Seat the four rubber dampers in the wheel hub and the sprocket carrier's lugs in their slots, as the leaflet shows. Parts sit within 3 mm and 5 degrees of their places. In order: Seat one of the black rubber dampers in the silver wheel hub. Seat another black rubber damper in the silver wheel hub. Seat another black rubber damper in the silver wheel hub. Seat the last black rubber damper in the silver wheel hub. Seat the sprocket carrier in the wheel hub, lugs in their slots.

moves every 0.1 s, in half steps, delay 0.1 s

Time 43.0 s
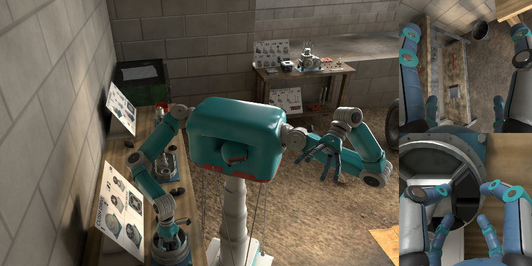C531 R464761464500600500442500418051t500468623i533500623m500533623r469500623e428708528 L592664458442560445440513579126t500573623i573500623m500427623r427500623e663692487

R500484496
R502480488r499500500
R505488478
R505500476
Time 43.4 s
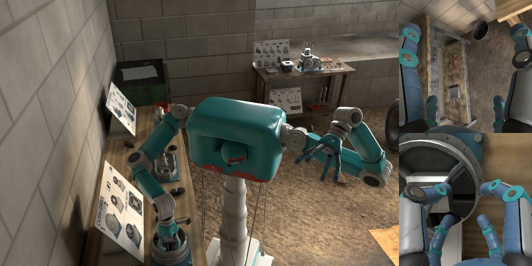C531 R464759462500600500442500418052t500467623i533500623m500533623r468500623e429706527 L592664458442560445440513579126t500573623i573500623m500427623r427500623e663692487

R502512486
R500516494
R500514500
R502510502
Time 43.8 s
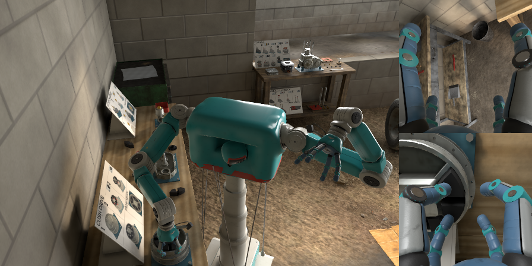C531 R465762459500600500442500418052t500467623i533500623m500533623r467500623e432707525 L592664458442560445440513579126t500573623i573500623m500427623r427500623e663692487

hold
hold
R502482502
R502458504498502498500r499500501
